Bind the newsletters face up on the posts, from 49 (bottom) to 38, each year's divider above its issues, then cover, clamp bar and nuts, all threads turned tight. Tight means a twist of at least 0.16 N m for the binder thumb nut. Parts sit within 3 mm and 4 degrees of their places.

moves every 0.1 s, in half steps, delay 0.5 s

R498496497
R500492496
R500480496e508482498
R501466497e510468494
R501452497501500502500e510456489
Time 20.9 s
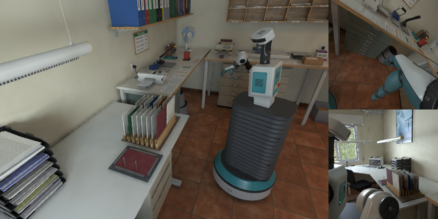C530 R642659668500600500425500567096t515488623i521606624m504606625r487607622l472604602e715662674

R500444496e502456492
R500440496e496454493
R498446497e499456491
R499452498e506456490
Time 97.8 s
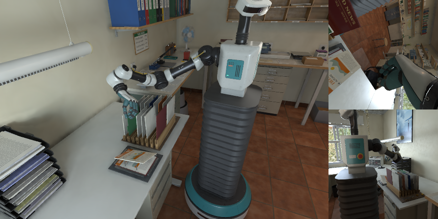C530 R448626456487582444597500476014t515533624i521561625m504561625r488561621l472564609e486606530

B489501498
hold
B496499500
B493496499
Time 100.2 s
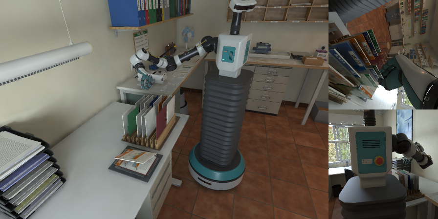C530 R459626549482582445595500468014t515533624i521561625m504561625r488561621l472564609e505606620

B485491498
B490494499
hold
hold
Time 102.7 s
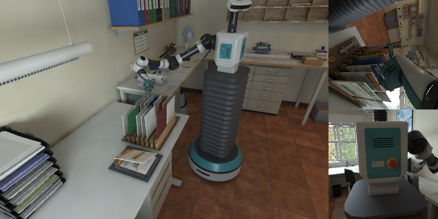C530 R459648576488582444595493470014t515533624i521561625m504561625r488561621l472564609e511611642

R501508502
R504504502
hold
hold
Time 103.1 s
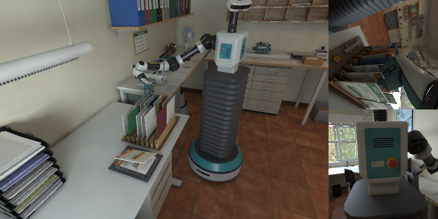C530 R458656576489582443595493471014t515533624i521561625m504561625r488561621l472564609e512613639

R503496501
hold
hold
Rt500503501i500495500m500495500r500496500l500496500
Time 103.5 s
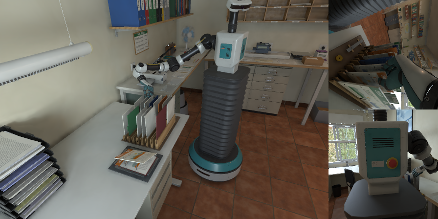C530 R458659576489582443595493471014t515533624i521561625m504561625r488561621l472564609e512613637

hold
Rt500504500i500494500m500495500r500496500l500495500
Rt500506500i500494500m500495500r500496500l500495500
Ri500494500m500495500r500496500l500495500
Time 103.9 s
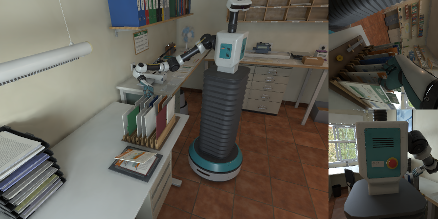C530 R457659576489582443595493471014t515533624i521561625m504561625r488561621l472564609e512613637

Rt500505500m500495500r500496500l500495500
Rt501513495i500492497m500497498r500493500l500494500
Rt503526488i499486493m500495496
Rt505536480i498481490m501492494r500496498
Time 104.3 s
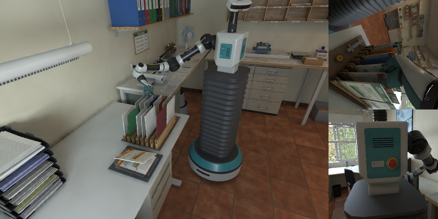C530 R457659576489582443595493471006t515535625i521556626m504557625r488558621l472560609e512613637

Rr501494497
R505492501i497479490m501490495r501493496l501498500
R505488501t504533482i497479490r501493497
R505474501501500502500
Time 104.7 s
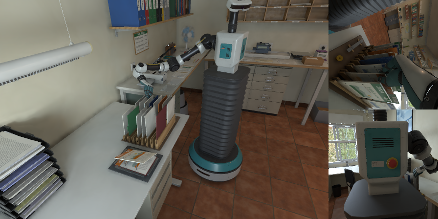C530 R458659577489582443595493471000t515538625i521553626m504553626r488553622l472553609e512613637

R504456500500498504500
R504436500500496507500
R504418502500494512500
R506402506496494514500
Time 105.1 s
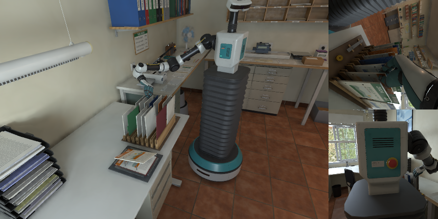C530 R458659576489582444595493471000t516540624i522553626m505553625r487553622l472550609e512613637

R508390509495494515500
R511382514489494513500
R514374520487496513500i498477489m499491496
R518372522483498510500
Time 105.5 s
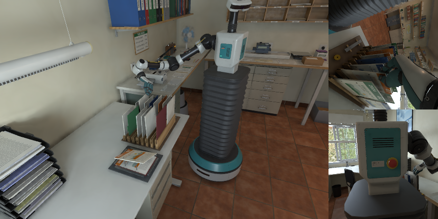C530 R458651576487582444596497473000t516540624i522553626m505553625r487552622l473549609e511612640

R520372523480498509500
R523376519481498507500
R525384515483498503500
R534400506488498495500t502532483i499475488r500499500
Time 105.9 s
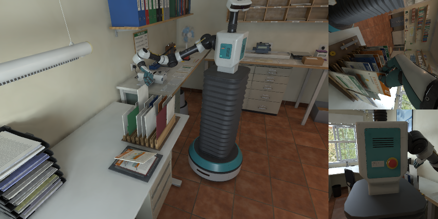C530 R458629578481578440597505477000t516540624i521554626m505552625r487550621l473549609e509607649

R547418493491500484500
R565440480499502470500
R581456468505504458500
R593464464512504449500t501532483m502490494r501498499
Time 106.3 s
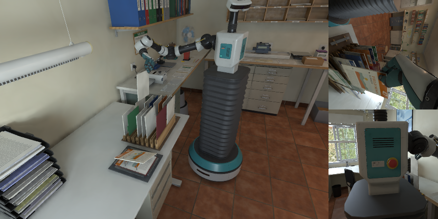C530 R462605582477569431597508477000t517541624i520554626m503552625r488548620l473549609e507594663

R602468465517502446500
R605472469521500446500
R603480474526502450500r500499500
R601494478530506452500
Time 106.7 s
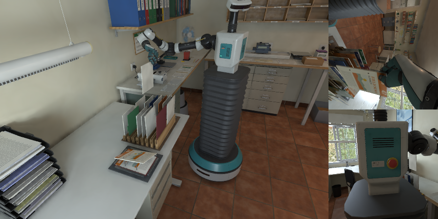C530 R472591580486569429597495476000t516541624i521554626m503553626r488548620l473549609e506587668

R602512479535510456500
R597526483535514461500
R587532486534514466500
R573528490529514474500t501531484m500488493r500498499
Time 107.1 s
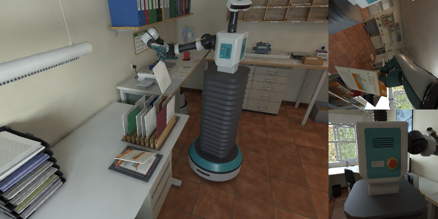C530 R492586574511578438589464471000t516541624i522554626m505553626r488548620l473549609e506590664

R552520493519510482500
R533510497510506489500
R515504498504502495500
hold
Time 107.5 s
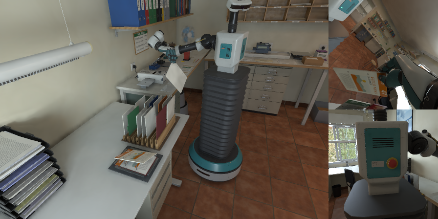C530 R512589571531584455574449455000t516541624i522554626m505553626r488548621l473549609e507594664

hold
R502496499
Rt501532483r501498499l499506500
hold
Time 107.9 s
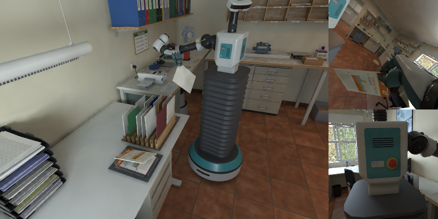C530 R521593570538585464565447445000t516541624i521553626m507553626r488548621l473549609e508595667

Rl500506500
Rl502501499
Rl502499498
Rl502498498
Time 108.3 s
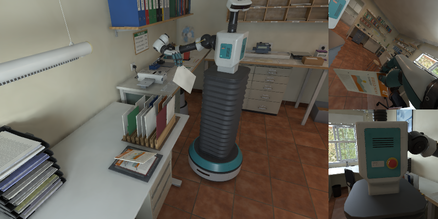C530 R521593570538585464565447445000t516541624i521553626m507553626r488548621l473549609e508595667

hold
hold
hold
hold
hold
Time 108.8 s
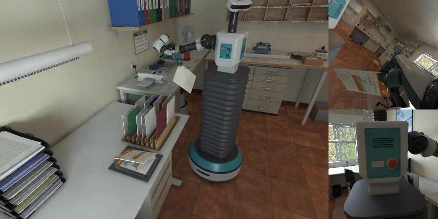C530 R521593570538585464565447445000t516541624i522553626m507553626r488548621l474553607e508595668

hold
R504498500
hold
R504498500
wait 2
B501500500
B505502501
B510504502
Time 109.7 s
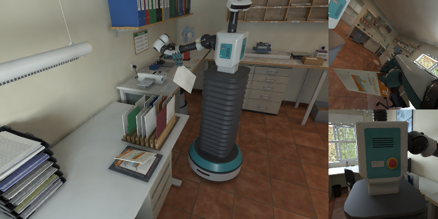C530 R521594570538585464565447445000t516541624i522553626m507553626r488548621l475553607e508595668

B516507503
B521509504
B526511505
B531513506
B536515507
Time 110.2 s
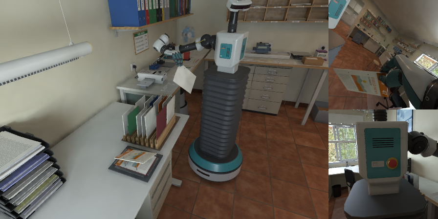C530 R521593570538585464565447445000t516541624i522553626m507553626r488548621l475553607e508595667

B539516507
B543518508
B546520508
B548521509
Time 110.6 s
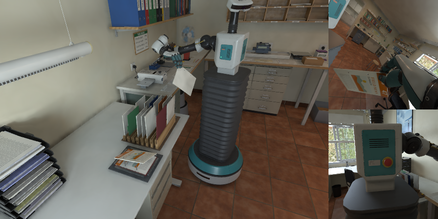C530 R520593558539585464565447446000t516541624i522553626m507553626r488548621l475553607e506595657

B550521510
B553522510
B554522510
B554523510
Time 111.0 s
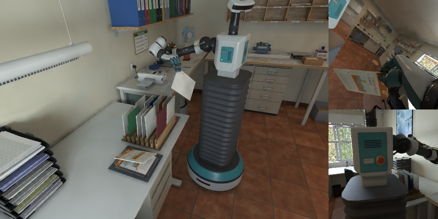C530 R517594538539585465567447447000t516541624i522553626m507553626r488548621l475553607e501595638

B554523510
B553523510
B551522510
B550521510
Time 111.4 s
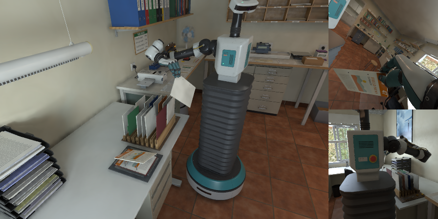C530 R514594512540585466568447449000t516541624i522553626m507553626r488548621l475553607e495595612

B547519509
B545519508
B542518508
B538516507
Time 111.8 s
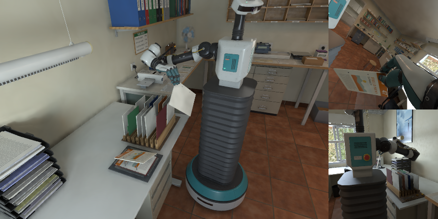C530 R511594485541585467570447451000t516541624i522553626m507553626r488548621l475553607e490595585

B533514506
B529512505
B524510505
B519508504
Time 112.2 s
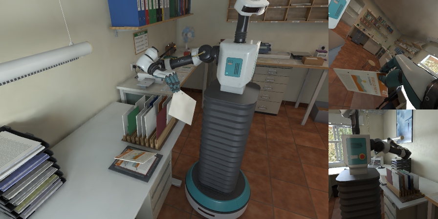C530 R510594462542585469571447453000t516541624i522553626m507553626r488548621l475553607e486594560

B514506503
B508503501
hold
B503499501
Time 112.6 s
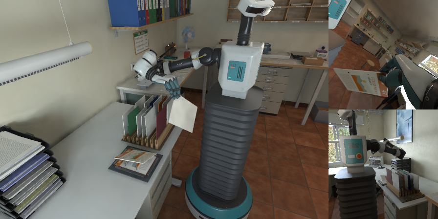C530 R509594445543585469572448454000t516541624i522553626m507553626r488548621l475553607e484594543

B508498502
B513496502
B518495503
B524494505
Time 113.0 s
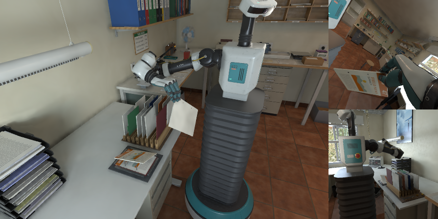C530 R509594439543585470572448454000t516541624i522553626m507553626r488548621l475553607e483594535

B529493506
B532491506
B536490506
B540489507
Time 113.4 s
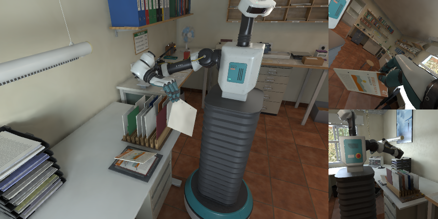C530 R507593437543585469572447455000t516541624i522553626m507553626r488548621l475553607e480595532

B544489508
B546488509
B549487510
B552486510
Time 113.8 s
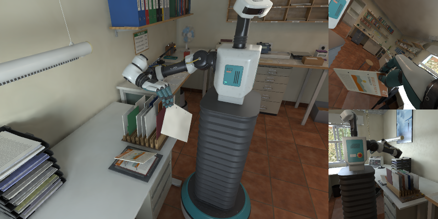C530 R500594425544585470573447456000t516541624i522553626m507553626r488548621l475553607e472595521

B552487510
B553486510
B553486510
B554486510
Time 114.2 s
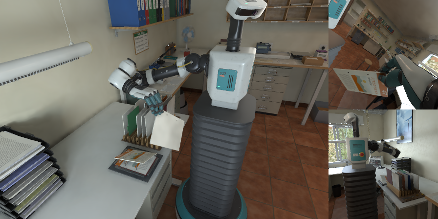C530 R488594409544585471574447458000t516541624i522553626m507553626r488548621l475553607e459595505

B554486510
B553486510
B550487510
B548488509
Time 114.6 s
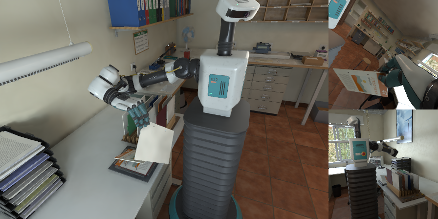C530 R476594388545585473575447460000t516541624i522553626m507553626r488548621l475553607e444595484

B546488509
B543489508
B540489507
B536490507
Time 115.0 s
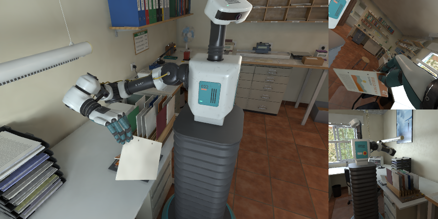C530 R463594367546585474576447462000t516541624i522553626m507553626r488548621l475553607e429595462

B532492506
B528493505
B522494504
B518495504
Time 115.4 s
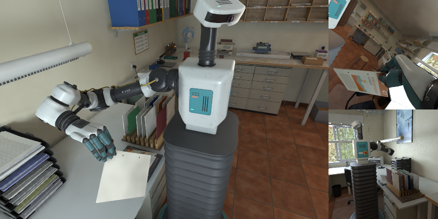C530 R454594349546585475577447464000t516541624i522553626m507553626r488548621l475553607e416595442

B513497503
B508498501
hold
hold
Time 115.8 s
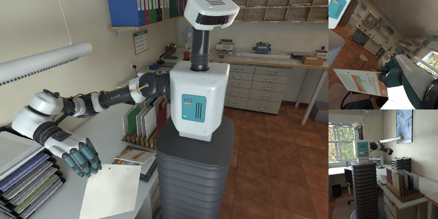C530 R447594337547585476578447465000t516541624i522553626m507553626r488548621l475553607e408594428

hold
hold
hold
R497506502505502501500
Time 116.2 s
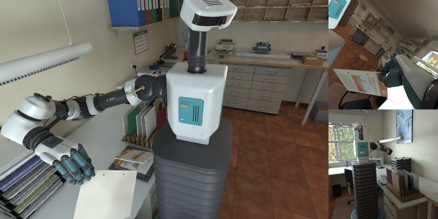C530 R445594332547585477578447466000t516541624i522553626m507553626r488548621l475553607e404594422

R489516509512504505500
R478530518524506509500
R468542528533508513500
R457554537542512517500
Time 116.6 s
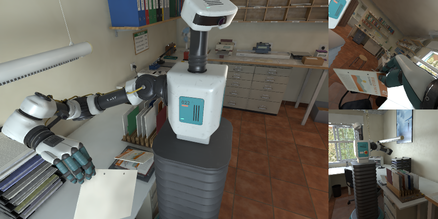C530 R445594333547585476578447466000t516541624i522553626m507553626r488548621l475553607e404595422

R449558547549516520500
R445556553553518522500
R445550556553520522500
R446546558551520523500
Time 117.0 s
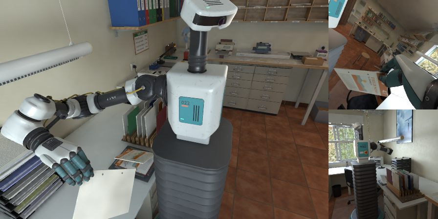C530 R441598335543589484579454458000t516541624i522553626m507553626r488548621l475553607e404593424

R444540559552520525500
R445534560552520525500
R448528561549522524500
R450524562549522524500
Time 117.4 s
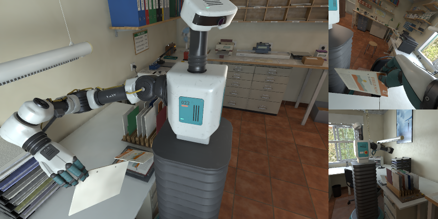C530 R431610346531594511577481439000t516541624i522553626m507553626r488548621l475553607e403589429

R453522562548524523500
R461532560547526516500
R469544558546528510500
R484564556542532501500
